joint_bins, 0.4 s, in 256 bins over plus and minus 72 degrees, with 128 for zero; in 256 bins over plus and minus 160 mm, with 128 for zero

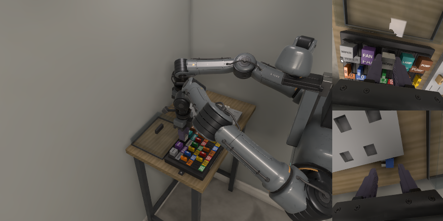R joints 105 12 -124 42 -77 28 131, 682 -251 55, 8 -5 -100, 19 98 -3, 46. L joints 119 -4 -122 72 -66 38 -21, 546 -17 89, 0 0 -100, -10 -100 0, 27. Torso joints 382. Base. Camera 170 738 948, 40 -66 -64, -88 -47 -7

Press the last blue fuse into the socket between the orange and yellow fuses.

127 128 128 127 129 128 128 125 128 128 128 128 128 128 128 0 128 128 128 128
